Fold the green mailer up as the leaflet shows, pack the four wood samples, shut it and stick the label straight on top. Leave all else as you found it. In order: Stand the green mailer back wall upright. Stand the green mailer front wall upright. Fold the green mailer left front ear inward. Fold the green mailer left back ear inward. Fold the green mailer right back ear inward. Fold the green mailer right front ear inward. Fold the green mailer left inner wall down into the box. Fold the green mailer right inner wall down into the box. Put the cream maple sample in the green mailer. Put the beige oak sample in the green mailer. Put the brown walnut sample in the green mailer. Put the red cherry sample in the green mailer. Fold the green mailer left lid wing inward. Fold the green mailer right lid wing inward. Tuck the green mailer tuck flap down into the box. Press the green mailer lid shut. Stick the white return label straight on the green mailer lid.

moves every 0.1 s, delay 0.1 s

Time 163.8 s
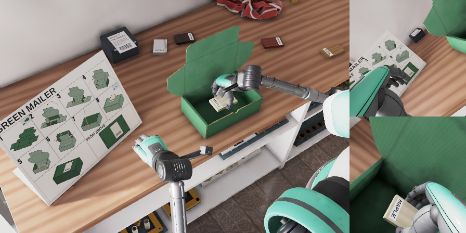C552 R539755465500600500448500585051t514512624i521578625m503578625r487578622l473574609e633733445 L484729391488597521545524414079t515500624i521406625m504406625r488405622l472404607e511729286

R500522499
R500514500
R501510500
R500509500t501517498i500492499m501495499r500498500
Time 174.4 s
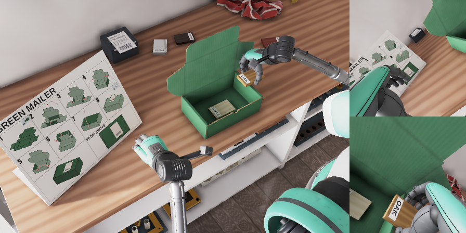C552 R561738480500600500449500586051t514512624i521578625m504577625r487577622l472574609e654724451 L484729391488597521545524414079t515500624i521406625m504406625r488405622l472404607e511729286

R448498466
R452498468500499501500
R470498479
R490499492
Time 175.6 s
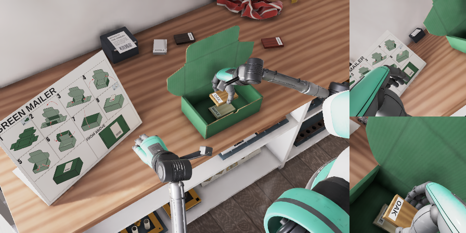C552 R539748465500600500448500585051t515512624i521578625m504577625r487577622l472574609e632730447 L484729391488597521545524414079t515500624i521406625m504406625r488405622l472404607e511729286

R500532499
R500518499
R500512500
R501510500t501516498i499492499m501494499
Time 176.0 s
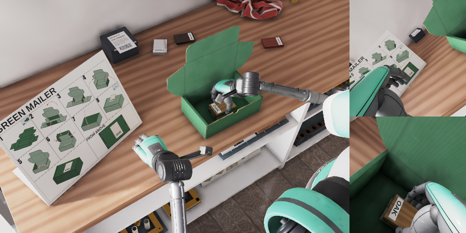C552 R539760465500600500447500585051t515512624i521578625m504577625r487577622l472574609e635733445 L484729391488597521545524414079t515500624i521406625m504406625r488405622l472404607e511729286

R501506500t500506500i500497500m500498500r500499500
Rt500499500i500501500m500501500r500501500l500501500
R500502500t500499500i500501500r500502500l500502500
Rt500499500i500502500m500502500r500503500l500503500
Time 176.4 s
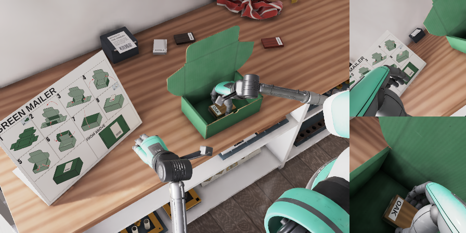C552 R539762465500600500447500585054t515510624i521579625m504578626r487578622l472574609e636734444 L484729391488597521545524414079t515500624i521406625m504406625r488405622l472404607e511729286

Rt500498500i500502500m500503500r500503500l500503500
Rt500495500i500506500m500508500r500507500l500507500
Rt500496500i500506500r500507500l500512500
Rt500499500
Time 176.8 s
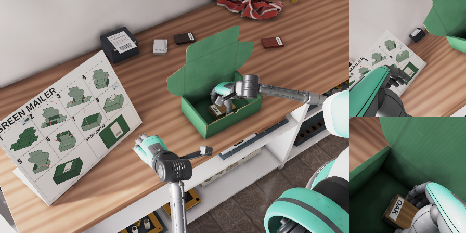C552 R539763465500600500448500585062t515507624i521583625m504584626r487583622l472581609e636734444 L484729391488597521545524414079t515500624i521406625m504406625r488405622l472404607e511729286

Rm500501500
R500498500
R500491500t500501500
R500482500t500498500i500503500m500503500r500503500l500503499
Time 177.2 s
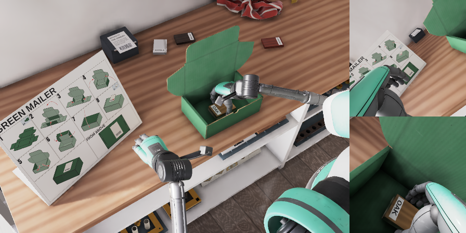C552 R539762465500600500448500585065t515506624i521586625m504586626r487587622l472589609e636734444 L484729391488597521545524414079t515500624i521406625m504406625r488405622l472404607e511729286

R500469500
R500459500i500503500l500501500
R500452500
R500454499l501500500e487483510
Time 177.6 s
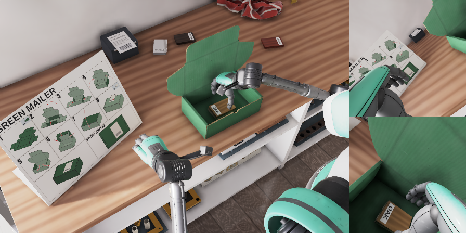C552 R539748465500600500448500585069t515505624i521589625m504589626r487589622l472591608e633731446 L484729391488597521545524414079t515500624i521406625m504406625r488405622l472404607e511729286

R501470499l500501500
hold
hold
hold
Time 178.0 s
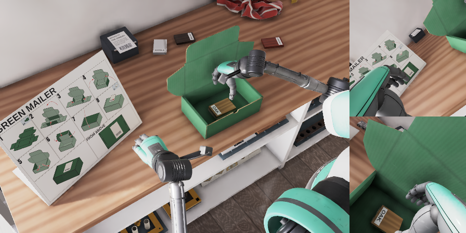C552 R539738465500600500448500585070t515505624i521589625m504589626r487590622l473592608e629726449 L484729391488597521545524414079t515500624i521406625m504406625r488405622l472404607e511729286

R526497502501501501500t500494500i500505500m500505500r500506500l500504498
R552494503502502501500t500489500i500510500m500511500r500511500l500508496
R565493505502503501500t500485499i500512500m500516500r500516500l500511495
R565493507502503501500t500489498i500509499
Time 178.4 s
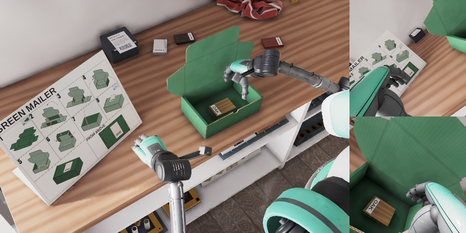C552 R553736466499600502449498586086t515496625i521597626m504597626r487598622l473597606e639727450 L484729391488597521545524414079t515500624i521406625m504406625r488405622l472404607e511729286

R564493510502503501500i500506499
R562493512502503500500i500503499l500502499e569479494
R558493514502503500500e567471490
R554493516502503500500e566461486
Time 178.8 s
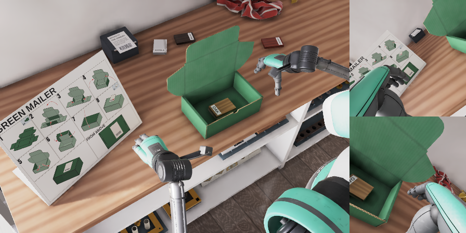C552 R579733471497600505453494588096t515488623i521604625m504606626r487607622l472604602e667723449 L484729391488597521545524414079t515500624i521406625m504406625r488405622l472404607e511729286

R547493515502502500500e554468481
R539493515502501500500e533498476
R535494515501502501500e517523472
R539495520501503501500
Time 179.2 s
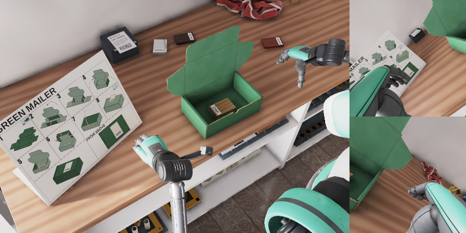C552 R598730478496600508456491589096t515488623i521606624m504606626r487607622l472604602e689713441 L484729391488597521545524414079t515500624i521406625m504406625r488405622l472404607e511729286

R548494527502503500500
R554493532503504500500
R554492536503504501500
R543494531502503500500
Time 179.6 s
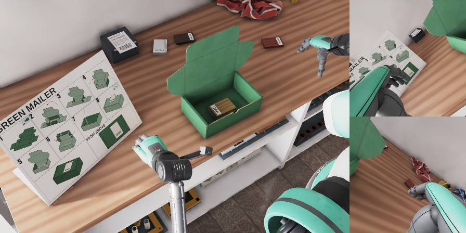C552 R618727490494599511460487591096t515488623i521606624m504606626r487607622l472605602e694725427 L484729391488597521545524414079t515500624i521406625m504406625r488405622l472404607e511729286

R522498517
hold
R500500500
hold
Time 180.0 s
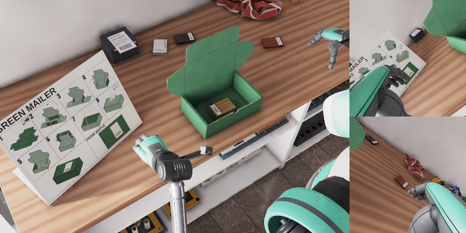C552 R627726496495599513461486591096t515488623i521606624m504606626r487607622l472605602e694728423 L484729391488597521545524414079t515500624i521406625m504406625r488405622l472404607e511729286

B499499502
B495492510
B489483521
B484475531
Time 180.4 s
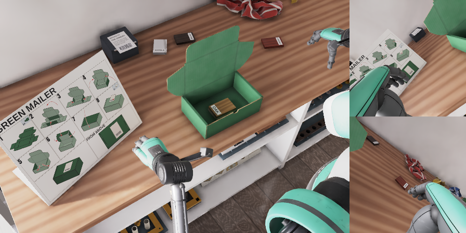C552 R625726497495599513460486591096t515488623i521606624m504606626r487607622l472605602e695728425 L484730389488597521547524415079t515500624i521406625m504406625r488405622l472404607e513729285

B483472534
R503500500500500501500 B485475530
B490484520
B498492510
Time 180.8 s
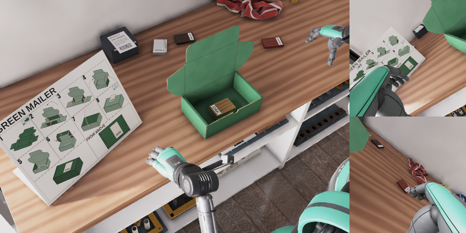C552 R626726500493599512452486587096t515488623i521606624m504606626r487607622l472605602e699728435 L496728380485597520554524419079t515500624i521406625m504406625r488405622l472404607e531729279

B506487513
B512474525
B516463535
B516461535
